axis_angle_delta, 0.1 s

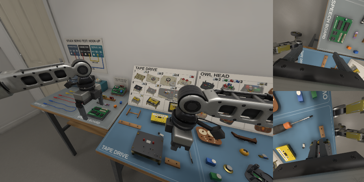R 359 -43 91, 0 0 -100, -100 1 0, 8. L 394 339 132, 0 0 -100, 100 -2 0, 102. Base. Camera 126 28 435, 83 27 -49, 31 -95 0

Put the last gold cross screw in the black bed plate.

right position: 0.5 0.7 0.0; rotation: 0.00 0.00 1.00 25.9; gripper: 0.0
left position: 0.0 0.0 0.0
